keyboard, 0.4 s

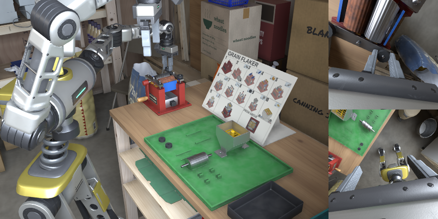R -50 311 968, 0 100 0, -18 0 -98, 110. L -13 657 1661, 0 100 0, -70 0 71, 28. Base. Camera 817, -2 48 88, 100 5 0

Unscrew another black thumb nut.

L> q38 x28
